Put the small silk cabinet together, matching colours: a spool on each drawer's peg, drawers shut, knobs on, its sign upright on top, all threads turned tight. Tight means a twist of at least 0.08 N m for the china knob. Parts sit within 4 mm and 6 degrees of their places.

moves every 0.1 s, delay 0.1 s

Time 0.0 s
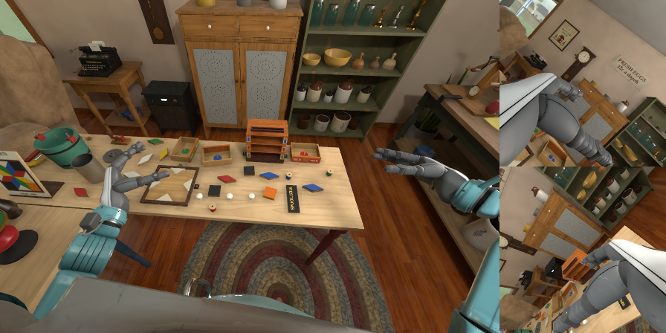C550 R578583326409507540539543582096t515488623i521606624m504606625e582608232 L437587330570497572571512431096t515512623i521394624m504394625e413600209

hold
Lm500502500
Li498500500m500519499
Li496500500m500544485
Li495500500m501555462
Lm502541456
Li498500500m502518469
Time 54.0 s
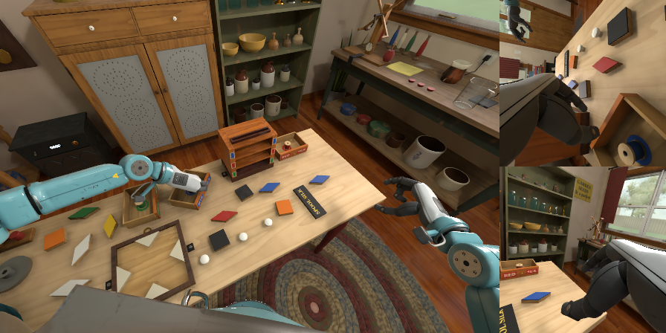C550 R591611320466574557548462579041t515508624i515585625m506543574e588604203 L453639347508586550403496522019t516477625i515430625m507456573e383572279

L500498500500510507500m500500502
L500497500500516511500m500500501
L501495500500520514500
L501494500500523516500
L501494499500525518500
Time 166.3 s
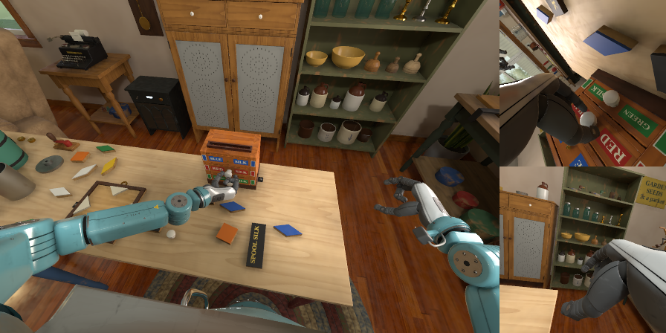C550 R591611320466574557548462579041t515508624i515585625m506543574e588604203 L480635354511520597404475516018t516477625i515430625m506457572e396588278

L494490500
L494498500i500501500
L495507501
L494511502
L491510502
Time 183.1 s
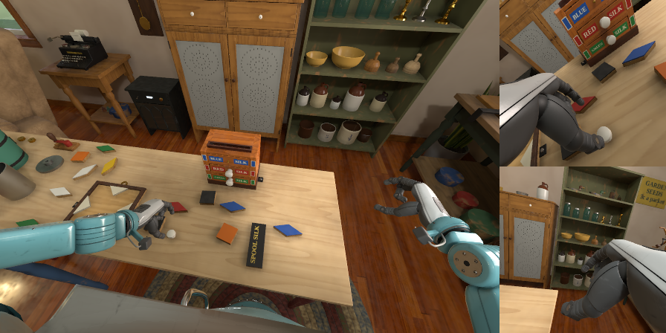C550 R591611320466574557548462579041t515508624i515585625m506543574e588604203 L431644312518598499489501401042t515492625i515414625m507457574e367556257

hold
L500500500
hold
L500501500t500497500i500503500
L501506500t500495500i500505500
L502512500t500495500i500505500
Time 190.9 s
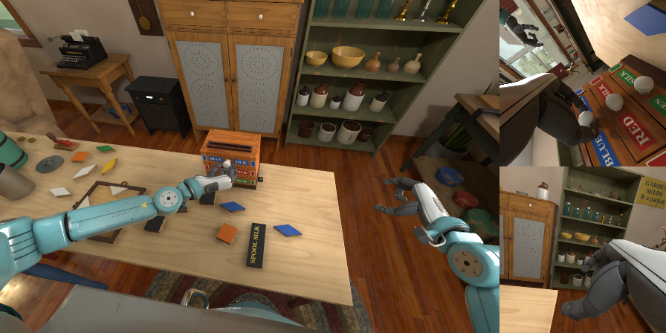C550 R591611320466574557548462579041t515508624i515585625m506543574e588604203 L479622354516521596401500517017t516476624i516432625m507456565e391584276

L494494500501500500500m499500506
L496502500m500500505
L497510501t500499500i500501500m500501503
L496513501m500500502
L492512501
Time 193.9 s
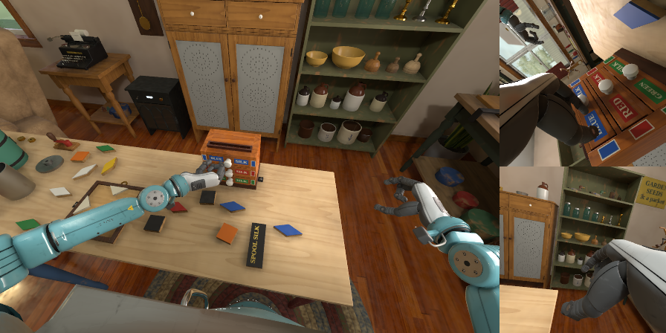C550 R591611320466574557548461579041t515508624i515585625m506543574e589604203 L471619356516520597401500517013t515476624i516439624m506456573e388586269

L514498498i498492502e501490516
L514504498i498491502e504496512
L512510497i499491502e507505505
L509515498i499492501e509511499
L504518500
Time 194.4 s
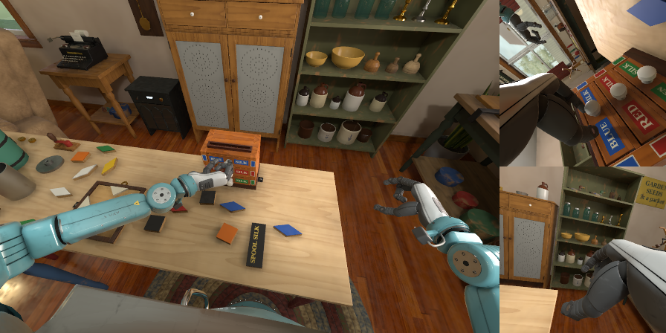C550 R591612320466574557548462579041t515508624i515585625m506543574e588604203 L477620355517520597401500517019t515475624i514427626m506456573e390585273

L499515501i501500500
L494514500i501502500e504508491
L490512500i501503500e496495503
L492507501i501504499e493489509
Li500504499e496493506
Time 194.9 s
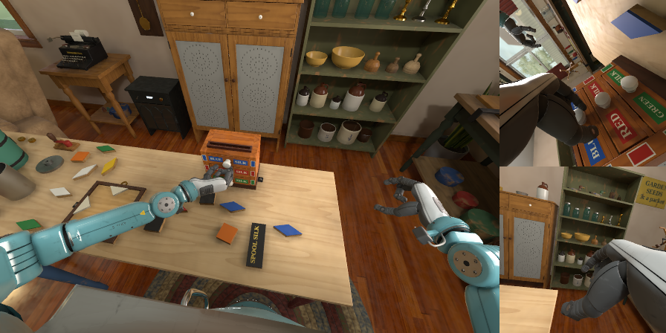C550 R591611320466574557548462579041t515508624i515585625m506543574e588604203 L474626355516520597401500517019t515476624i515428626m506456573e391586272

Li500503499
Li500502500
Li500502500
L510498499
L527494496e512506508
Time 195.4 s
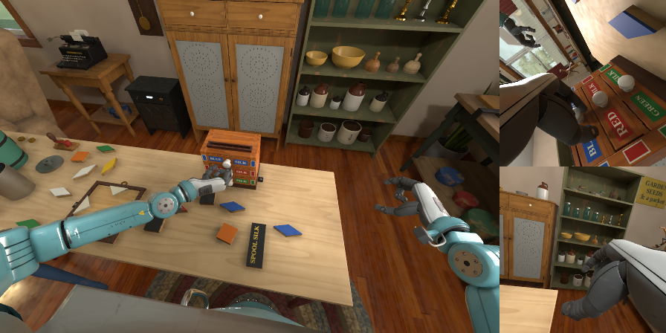C550 R591611320466574557548462579041t515508624i515585625m506543574e588604203 L475626355516520597401500517017t515476624i516431625m506456572e391587272

L527492495499500500500
L512491497m500500501
L501489499i500499500
L500486500
L504486500t497496499
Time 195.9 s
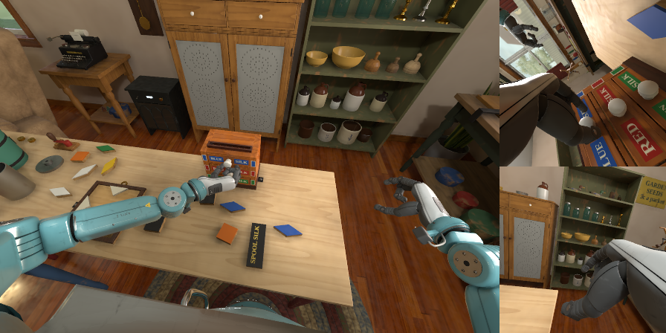C550 R591611320466574557548462579041t515508624i515585625m506543574e588604203 L482621354516521596401500516021t518480625i516431625m506457573e392584278

L508487498t496494499
L498492500t497492499
L480499504t499491499
L475507505t501496500
L487510501t501501500
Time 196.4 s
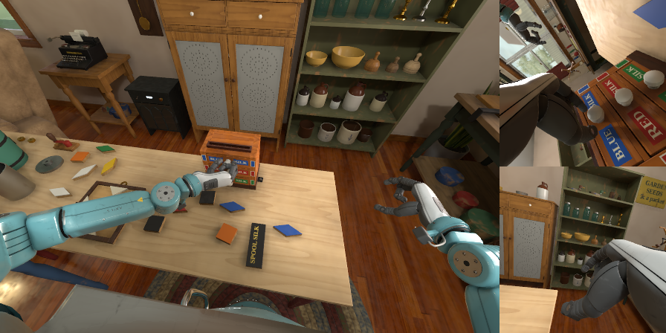C550 R591611320466574557548462579041t515508624i515585625m506543574e588604203 L477618355516521596401500517015t514473624i515430625m506456573e389582276

L498512500m500500501e504510492
L500515501i500504500e506510494
L496514501500500500500i500506499e505511491
L492513501i500507499
L497510501i501508499e507514488
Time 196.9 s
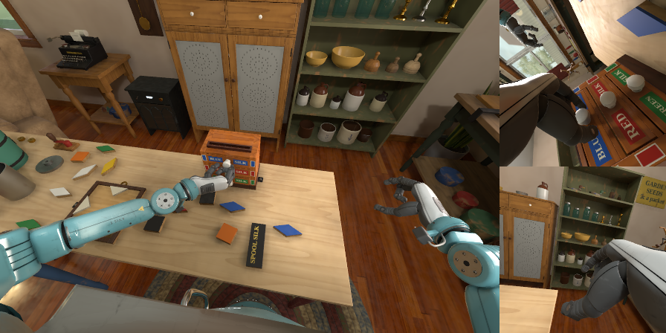C550 R591611320466574557548462579041t515508624i515585625m506543574e588604203 L476625355517521596402500517018t515475624i514427626m506457574e391588271

L509502500i501508499e510513493
L519497497i501506499e508502508
L521495496i500500501e504493518
L512494498i499497500e500490516
L503492499
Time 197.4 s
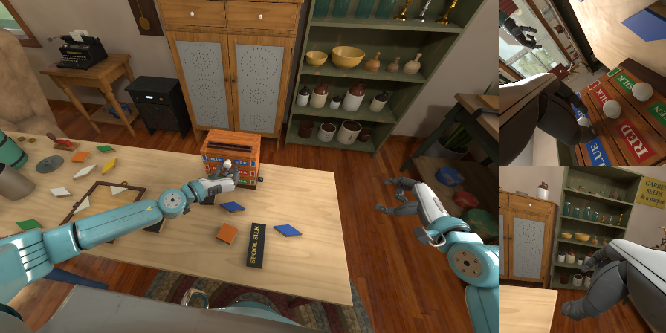C550 R591611320466574557548462579041t515508624i515585625m506543574e588604203 L482624354516521596401500517018t516478624i515433625m506457574e394588274

L500488500i500498500
L501486500t498497500
L505485499
L507487499t496494499
L495494501t497492499
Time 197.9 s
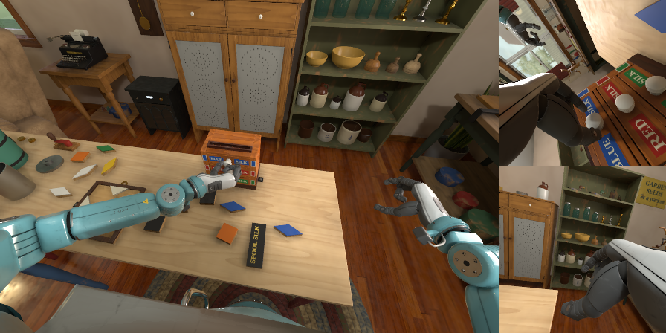C550 R591611320466574557548462579041t515508624i515585625m506543574e588604203 L483618354516521596401500517022t515481625i515431625m506456574e392583279

L477502504t499491499
L476508504t501497500
L490510501t501501500
L500512500
L500515501t501502500i501504499
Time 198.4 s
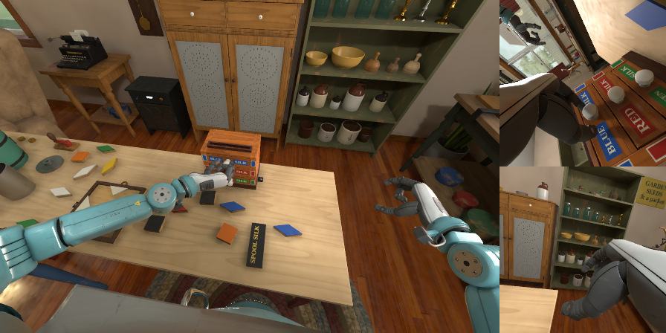C550 R591611320466574557548462579041t515508624i515585625m506543574e588604203 L477621355517521596402500517018t514474624i515427626m506456574e390587272

L496514501i501505499
L493513502i501506499
L502507500i500507499
L516500497i500507499
L523496497i500501500
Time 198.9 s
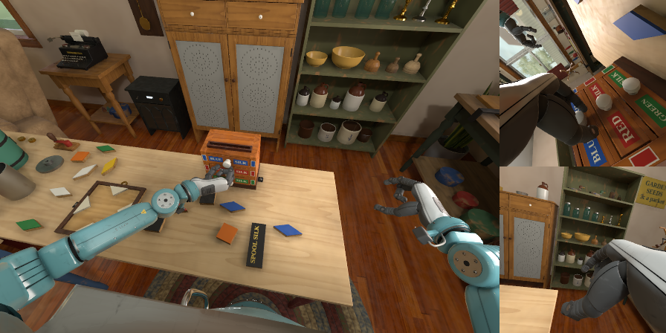C550 R591611320466574557548462579041t515508624i515585625m506543574e588604203 L479625355517521596401500517016t515475624i515433625m506456574e394592269

L514495498i500498500
L504491498
L500487499
L501486500t497497500
L505486500t496496499
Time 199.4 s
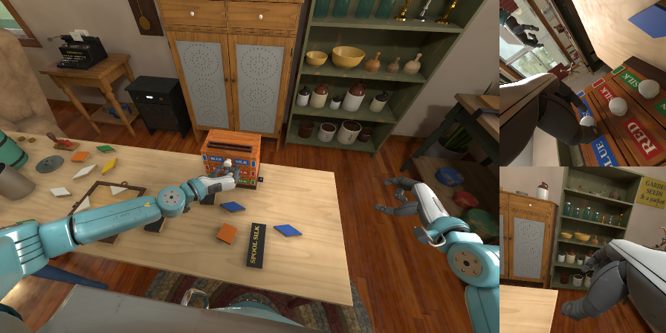C550 R591611320466574557548462579041t515508624i515585625m506543574e588604203 L482621354516521596401500517021t518480625i515431625m506456574e392585276

L508487499t495494499
L499494500t496492499
L489502501t498492499
L487507502500500497500t501498500
L497506501500501493500t502501500
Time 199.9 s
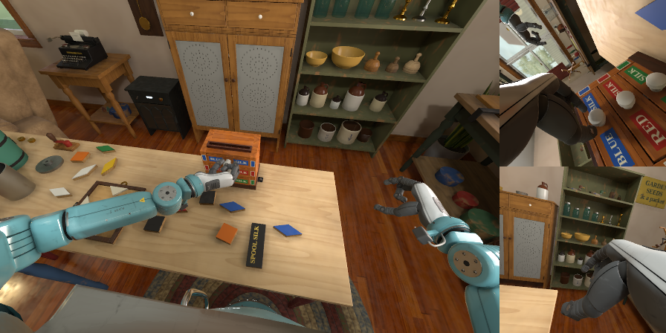C550 R591611320466574557548462579041t515508624i515585625m506543574e588604203 L480619354517521596401502517015t513473624i515431625m506456574e391585274

L501509500499501493500t502502500
L497509500498499496500t501502500
hold
L498500501
hold
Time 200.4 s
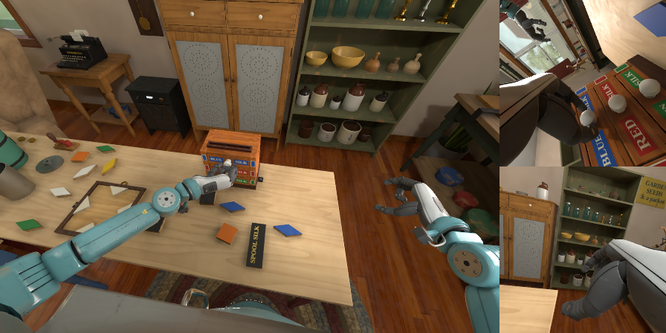C550 R591611320466574557548462579041t515508624i515585625m506543574e588604203 L479621354519521596402509517017t515476624i515431625m506456574e397596263

hold
L500500500t500498500
Lt500495500i500503500
hold
Lt500495500
Lt500496500i500498500
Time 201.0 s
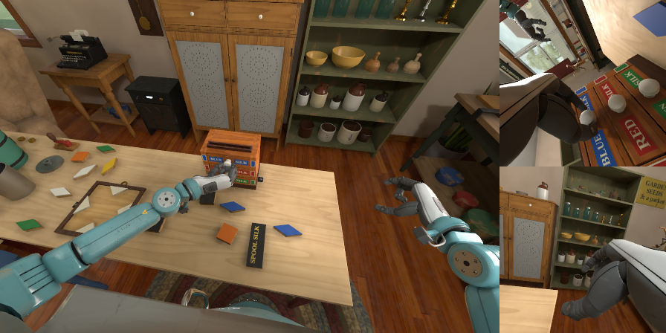C550 R591611320466574557548462579041t515508624i515585625m506543574e588604203 L479622354518521596402509517012t515472624i515433625m506456574e397597263

Lt500498499i500502500
Lt501493497i501508498m500500498
Lt501487496i501514497m500500497
L502499500t502486496i502514496m500500497
L506497499501501502500t501486496m500500497
L503499500502501506500t501485496m500500497
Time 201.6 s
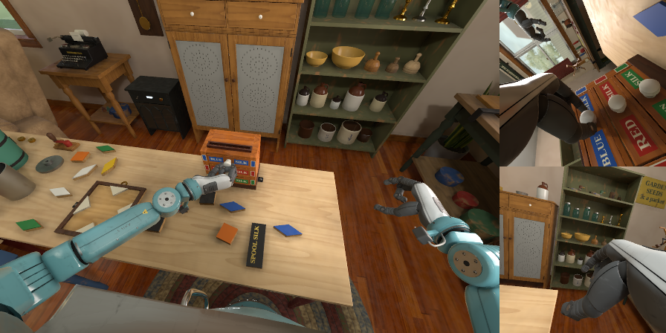C550 R591611320466574557548462579041t515508624i515585625m506543574e588604203 L480621354518521596402507517010t516471624i516436624m506456571e396594266

L500500500502500509500t500484496i501510497m500500497
L499500500501500510500m500500497
L499500500501500510500
L501500500502500513500m500500497
L501500500504500519500
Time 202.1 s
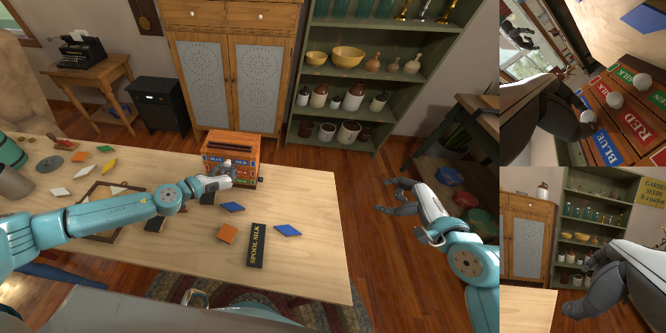C550 R591611320466574557548462579041t515508624i515585625m506543574e588604203 L479621355514521597402489517010t517470624i515435625m507456566e391580281

L501501500504500523500t499485495i502512497m500500497
L501501500504500524500
L501501500504500524500
L501501500504500524500t497486495i502513496m500499499e515479526
L501500500503500525500
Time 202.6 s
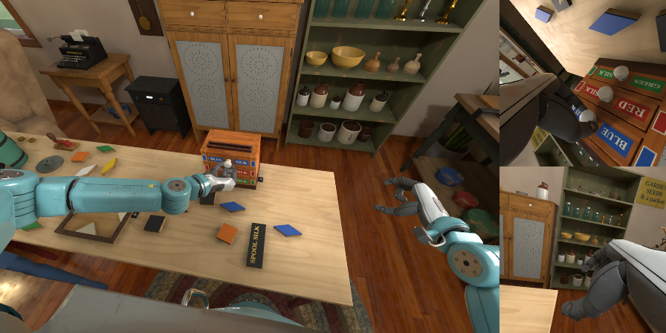C550 R591611320466574557548462579041t515508624i515585625m506543574e588604203 L479622354506517598415449514009t518469624i515434625m507456563e395567295

L501500501503500524500
L501501501503500517500
L500500500502500508500t495486496
L501499500
hold
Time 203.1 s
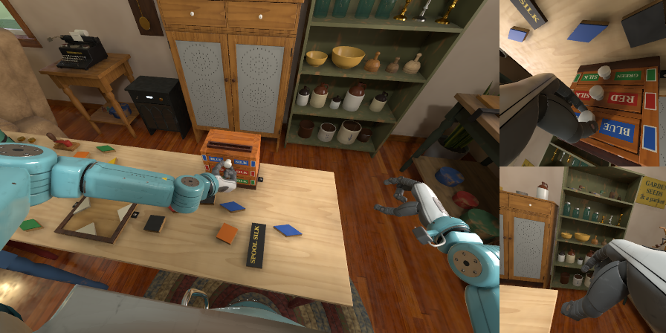C550 R591611320466574557548462579041t515508624i515585625m506543574e588604203 L479622354503514599430429512010t518469624i515435625m507455563e400563301

Lt495488496i502512497
L502500501t498494499i501505499
L503499502499499500500t500501500i500499500
Li500499500
L502499501t499501500i500498500
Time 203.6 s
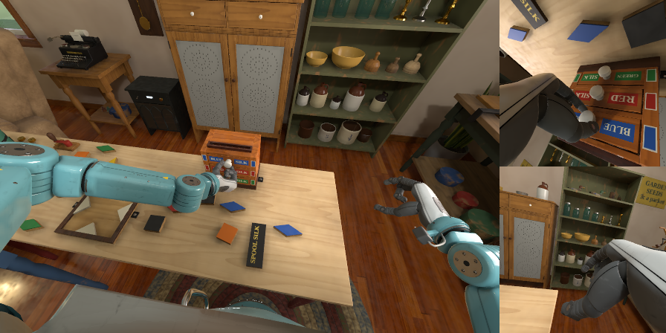C550 R591611320466574557548462579041t515508624i515585625m506543574e588604203 L480622355502515599430429512012t519471624i515433625m507455563e401563301

L500500497t499501500
L499500493
L498500489
L498500486i500502500
L498500489t499502500i500501500m500501503
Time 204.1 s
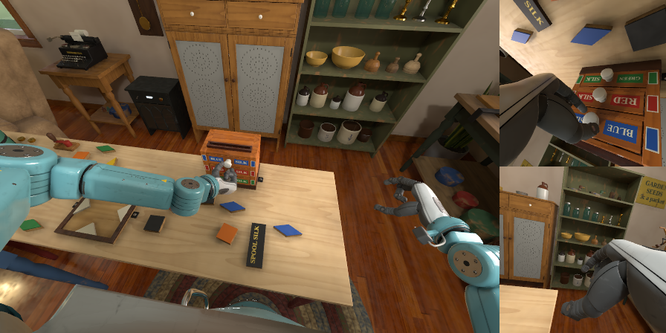C550 R591611320466574557548462579041t515508624i515585625m506543574e588604203 L479621351502515599430429512014t518472624i515432625m507455563e400564300

Lt498503500i500499500m500501507
Lm500502507
Lm500500507
L500500500500500499500t499501500i500499501
L500500500499500494500m500500502
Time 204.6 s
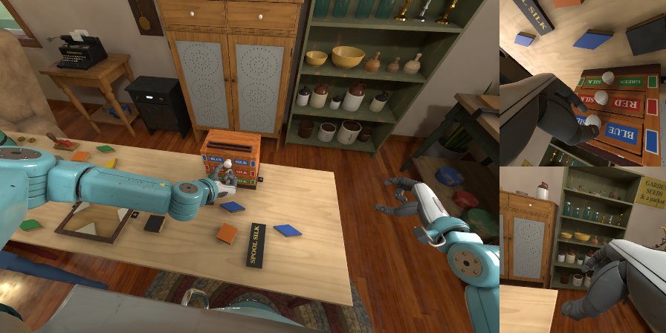C550 R591611320466574557548462579041t515508624i515585625m506543574e588604203 L479621349502515599430430512017t516475624i515431625m507457572e399564300

L499500500498500488500m500500502
L498500501498500484500
L499500501497500482500
L499500501497500482500
L499500501497501482500
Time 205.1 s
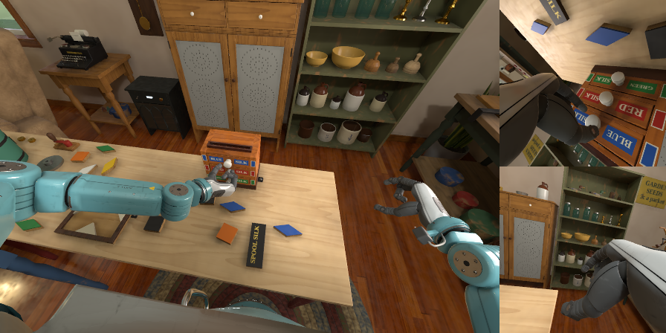C550 R591611320466574557548462579041t515508624i515585625m506543574e588604203 L479621350506519598413452514017t516475624i515430626m507457574e393568293

L499500500498501483500
L499500501498500483500
L500500502497500483500
L500500505497500484500e497514485
L500500506498500484500e499516485
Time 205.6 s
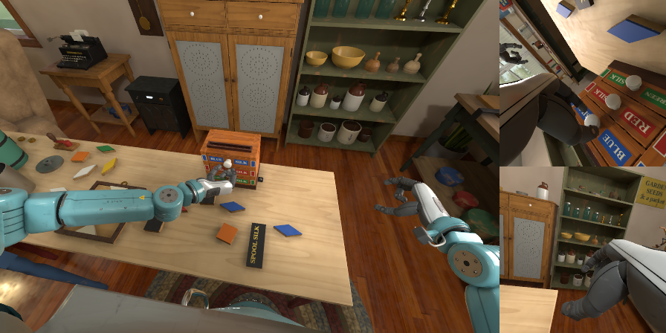C550 R591611320466574557548462579041t515508624i515585625m506543574e588604203 L479621351512521597403482516017t515475624i515430626m507457574e389575284

L501500507498500484500
L501500507498500484500
L501500507498500484500
L499501504498500489500
hold
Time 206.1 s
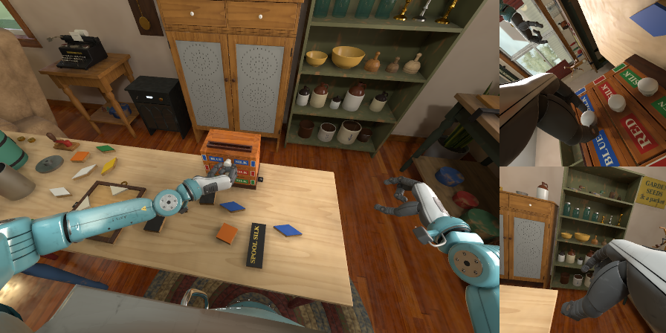C550 R591611320466574557548462579041t515508624i515585625m506543574e588604203 L479622354518521596402508517017t515475624i515430626m507457574e391585275

hold
hold
Lt500496500i500506500
Lt499495500i500507500
Li500507500
Lt500499500i500503499
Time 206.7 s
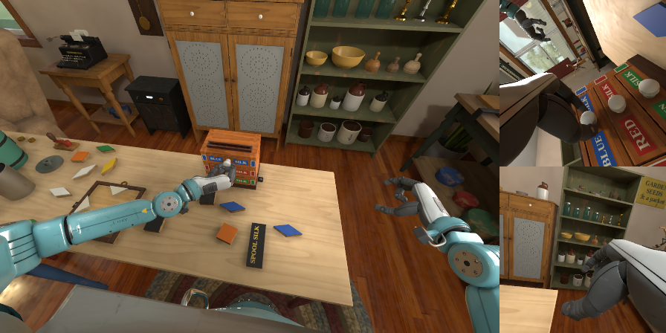C550 R591611320466574557548462579041t515508624i515585625m506543574e588604203 L479621354518521596402509517012t515473625i515435626m507457574e391585275

L500500501t501494498i501509497m500500499
Lt501488497i502514496m500500497
L500500501501500502500t502484495i503517495
L501499501502500508500m500500497e499494506
L501499501503500514500t501484496m500500497
L502500500503500519500m500500497
L501500500503500522500m500500497
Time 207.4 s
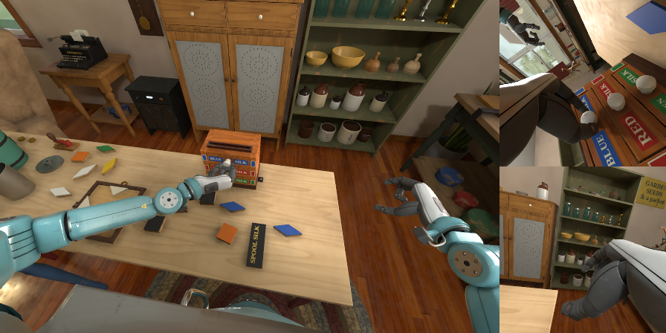C550 R591611320466574557548462579041t515508624i515585625m506543574e588604203 L479621354515520597402495517010t518472624i515437626m507457569e391580281

L501501501503500524500
L500502501504500525500t496484495m500500497
L500502501504500525500
L501501501504500525500t494484495m500500497
L501500501504500524500t493485496m500499498
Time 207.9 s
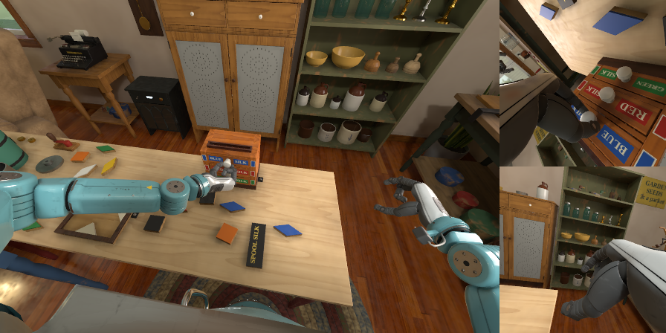C550 R591611320466574557548462579041t515508624i515585625m506543574e588604203 L479622354507518598413453515009t520471624i515437625m507457565e395567295

L502499501504500524500e519482523
L503498501503500518500
L503497501501500509500t493487496i502515495m500499499
hold
hold
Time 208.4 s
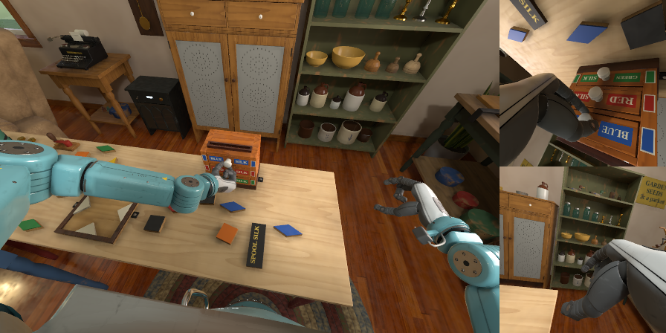C550 R591611320466574557548462579041t515508624i515585625m506543574e588604203 L479622354502516599431429513007t519468624i515438625m507455563e401562301

Lt495489496
L505495502502501499500t497495498i501507498
L507493502t500501500i500499500
L507493502502501498500
L506494501t499501500i500499500
L503497497501500499500t498501500i500500499
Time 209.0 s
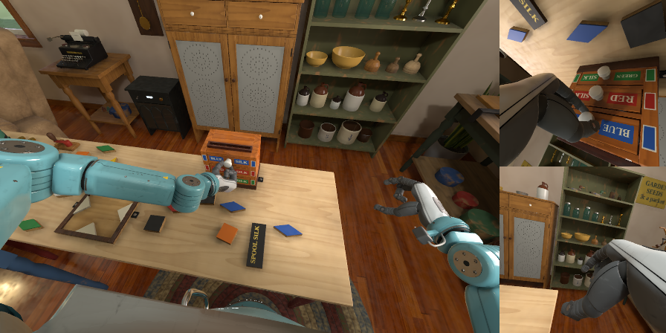C550 R591611320466574557548462579041t515508624i515585625m506543574e588604203 L480621355503514599430429512011t521471624i515435626m507455563e401562302

L502497493t498502500i500499500
L500498488t496504500i500496500m500501505
L498499485t495505500i500496500m500502507
L498501490t496503500i500498500m499502508
Lt498501500m499500506
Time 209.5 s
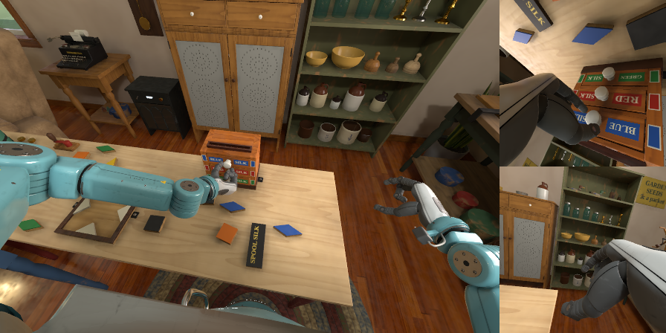C550 R591611320466574557548462579041t515508624i515585625m506543574e588604203 L479621350503514599430430512017t516476624i515430626m507457568e399563300

Lm500500502
Lm500500502
L500499500500500499500m500500502
L500500500499500493500
L499501500497500487500
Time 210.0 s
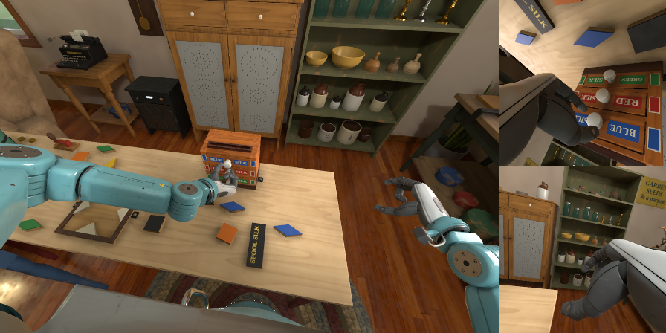C550 R591611320466574557548462579041t515508624i515585625m506543574e588604203 L479621350503514599427432512018t515476624i515430626m506457574e398564299

L498501500497500484500
L498500501497500484500
L498501501497500484500
L499501502497500483500
L499501504497500483500
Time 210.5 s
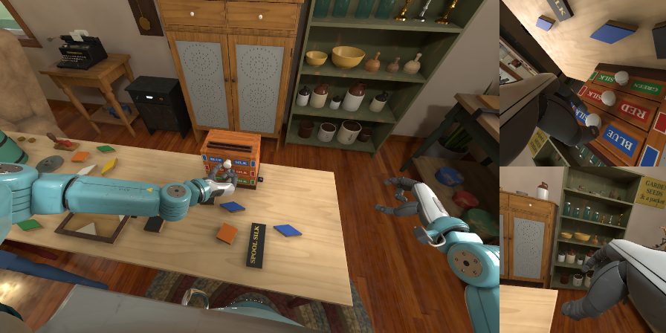C550 R591611320466574557548462579041t515508624i515585625m506543574e588604203 L479621350508518598411458515018t515476624i515430626m506457574e392568292

L500500508497501484500
L501500510497501484500
L501500510497500485500e499513489
L501500506498500491500e500508494
Le500503498
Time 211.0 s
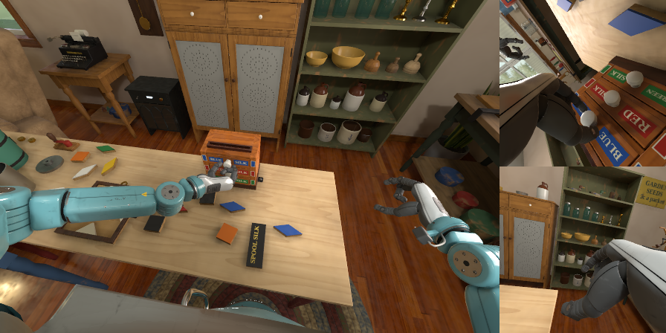C550 R591611320466574557548462579041t515508624i515585625m506543574e588604203 L479621354513521597403482517018t515476624i515430626m506457574e391574286

hold
hold
Lt500495500i500506500
hold
Lt500495500i500506500
Lt500499500i500503499
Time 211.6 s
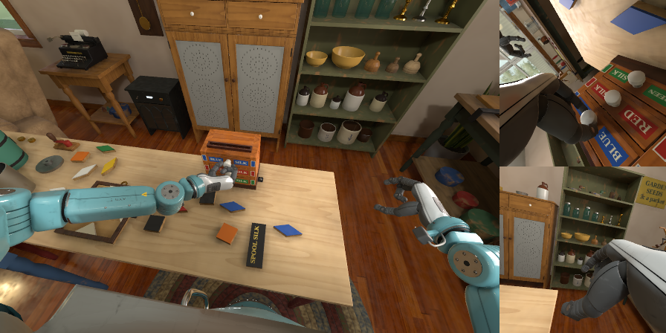C550 R591611320466574557548462579041t515508624i515585625m506543574e588604203 L480621354513521597403483517013t515473625i515435626m506457574e390574286

Lt500494498i501508497m500500499
Lt501488497i502514496m500500497
Lt501484495i502516495
Lm500500497
L500500500501500504500t501484495m500500497
L501500500503500512500t501484496m500500497
L501500500504500519500m500500497
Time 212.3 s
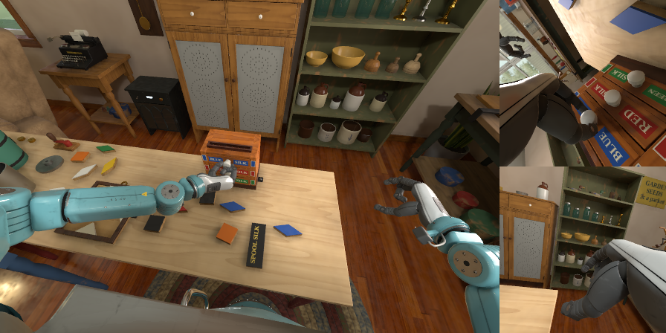C550 R591611320466574557548462579041t515508624i515585625m506543574e588604203 L479621354512520597404478517011t516472624i515436625m506457569e391572288

L501501500504499522500
L500501501504499523500t498484495m500500497
L500501500503500523500e516481523
L499501500502500518500t495485495m500500497
L499501500501500509500
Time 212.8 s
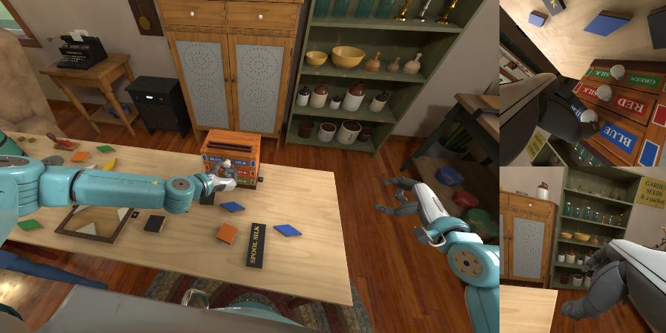C550 R591611320466574557548462579041t515508624i515585625m506543574e588604203 L480621354505517598419443514010t520472624i515436625m507457565e397563299

hold
Lt494485495i503516495m500499499
hold
L500500501500499501500t496493498i501508498
L500499502t501500500i500499500m500501501
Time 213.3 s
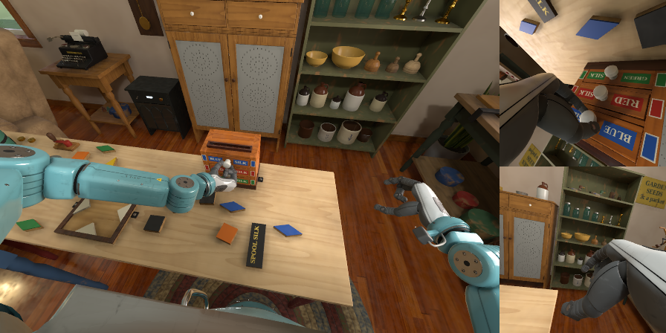C550 R591611320466574557548462579041t515508624i515585625m506543574e588604203 L479621354504516599422439514011t520472624i515436625m507456563e398563300

L500499502501499501500t500501500
Lt500502500i500499500
L500500497t499502500i500499500
L499500494t499503500i500498500
L498500490t500502500
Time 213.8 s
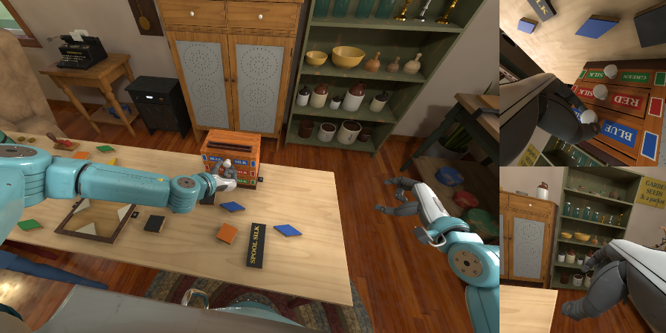C550 R591611320466574557548462579041t515508624i515585625m506543574e588604203 L479621354503516599422438512015t520474624i515433626m507457564e398563299

L498500486t500501500
L498500488t498500500i500499500m500500504
L499501493t497500500i500499500m500500506
Lt496500500i500499500m500500506
Lm500500502
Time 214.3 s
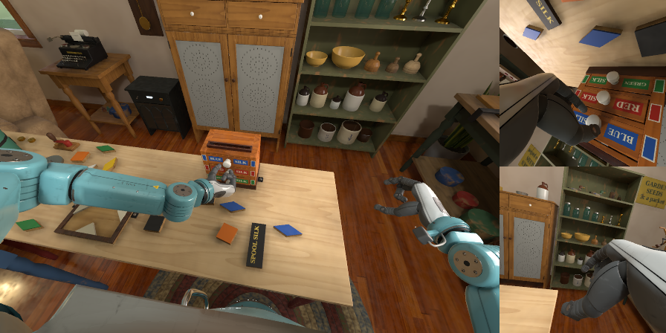C550 R591611320466574557548462579041t515508624i515585625m506543574e588604203 L478621349503516599422438512017t517475624i515431626m507457570e397564298

Lm500500502
R496501500499498500500t500495500i500505500 L499500494499500499500m500500502
R490504500498495499500t500489500i500511500 L497500483498499498500m499499503
R483507499496492498500t500489500i500511500 L494499479495496493500m499500502
R476509499494488498500 L493499485491491486500m500500502
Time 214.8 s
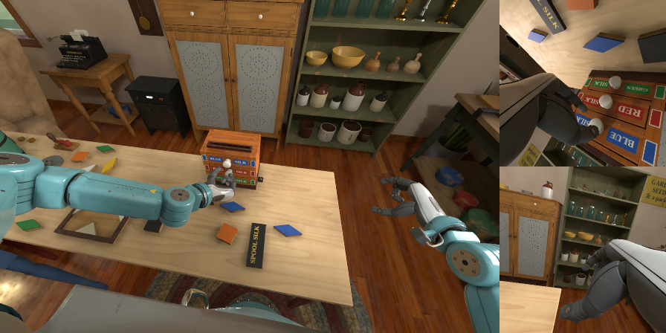C550 R587613319463577553543464583055t515499625i515595625m506543574e590603203 L477621344502519598419442513017t516475624i515431626m506457573e394565296

R470510499493485497500 L494499494488487480500m500500502
R465513499492482496500 L494500499486485478500e492503490
R462515499492480496500 L493500500486485477500e491502490
R462515499493479496500 L493499500486485477500e491503489
R462515498493479495500 L492499501486485476500e490504487
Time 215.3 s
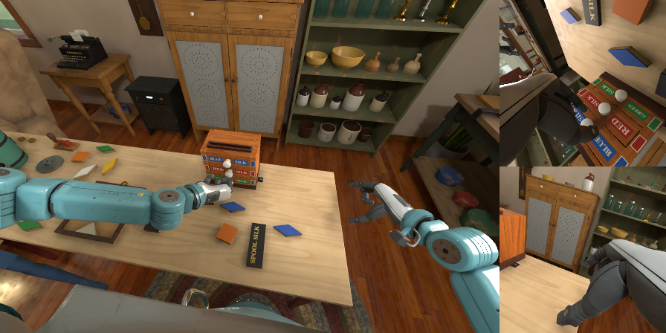C550 R568620318455585528511474596059t515496624i515597625m506543574e600599211 L473622342489544589402479498017t516475624i515431626m506457574e389567290

R463514498494479495500 L491498502487484476500e490502487
R464513499495479495500 L490498501487484476500
R465512499496478495500 L490498501487484476500
R465513499497478495500 L488497502487484476500
R466512499498478495500 L487497502487484476500
